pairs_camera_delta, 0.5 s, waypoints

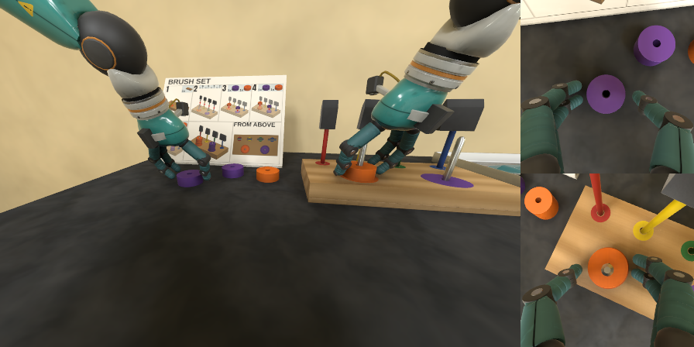R 188 -15 324, -15 68 72, 95 -11 30, 72, tips 0 -45 146, 12 44 147, -12 43 147. L -162 -3 395, 12 69 72, 95 13 -28, 72, tips 0 45 145, 12 -44 147, -12 -44 147. Base. Head 0 20. Camera 160, 0 -94 -34

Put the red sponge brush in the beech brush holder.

R: position x=+0 y=+0 z=+0 grip=+1 thumb thumb_x=+0 thumb_y=-1 thumb_z=+0 index index_x=+0 index_y=+1 index_z=+0 middle middle_x=+0 middle_y=+1 middle_z=+0 | L: position x=+0 y=+3 z=+1 rotation rx=-1.6 ry=-0.2 rz=+0.6 grip=+1 thumb thumb_x=+0 thumb_y=+0 thumb_z=+0 index index_x=+0 index_y=+0 index_z=+0 middle middle_x=+0 middle_y=+0 middle_z=+0 | base forward=+0 left=+0 turn_left=+0.0
